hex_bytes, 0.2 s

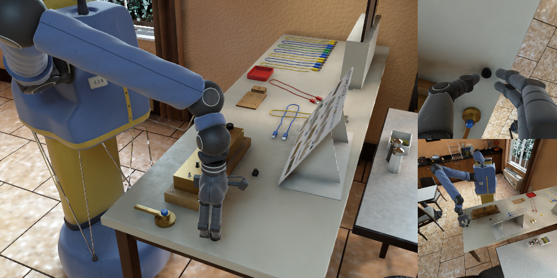R 2 767 820, -1 100 -1, -20 -1 -98, 31, tips 0 -28 177, 15 26 178, -15 26 178. Base. Camera 816, -1 52 85, 100 1 0

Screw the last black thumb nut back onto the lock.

8127CA89A800800800CAF800800800800800800800800800800800800
